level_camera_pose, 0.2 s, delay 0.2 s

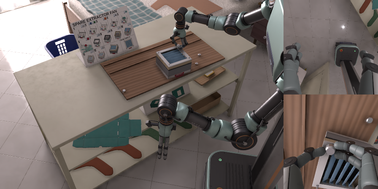R 219 1098 1511, 0 100 0, 71 0 -71, 17, tips 0 -19 130, 12 15 131, -12 14 131. L 82 1022 708, 0 100 0, 20 0 98, 126, tips 0 75 145, 12 -74 147, -12 -74 147. Base. Camera 1214, -1 71 70, 100 2 0
R555774628500600500571500429017t500500500i500500500m500500500 L520755427500600500520500598126t500500500i500500500m500500500 B500500500

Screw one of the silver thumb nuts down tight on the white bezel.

R555774628500600499577500436000t500508497i500495497m500496498
